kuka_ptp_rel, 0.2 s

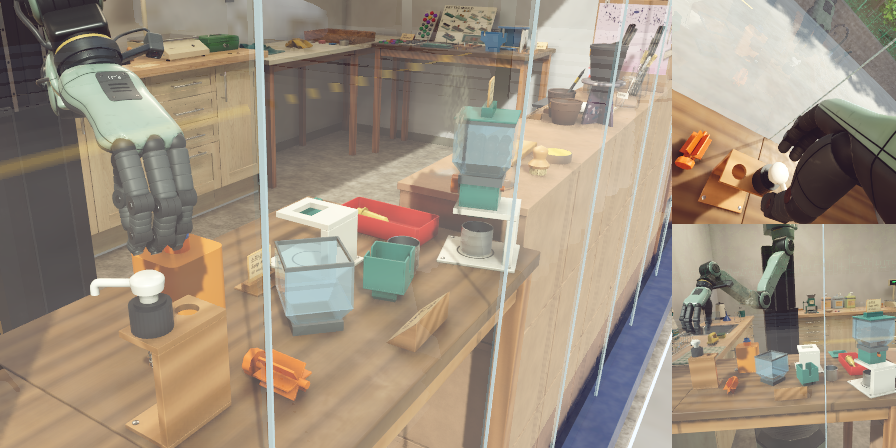R joints 48 35 88 12 -86 -22, 582 -471 235, -1 -6 -100, 92 -40 2, 58, tips 20 18 149, 27 94 150, 5 94 150, -16 95 145. Torso joints 821. Camera 1003 -984 490, -35 86 -37, 92 38 1

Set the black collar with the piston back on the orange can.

PTP_REL {A1 0.27, A2 2.71, A3 -6.17, A4 -1.13, A5 2.64, A6 4.84}
GRIP(58.1)
SET_thumb({thumb_x -0.9, thumb_y 0.1, thumb_z 0.0})
SET_index({index_x 0.0, index_y 1.3, index_z 1.0})
SET_middle({middle_x 0.0, middle_y -1.6, middle_z 0.0})
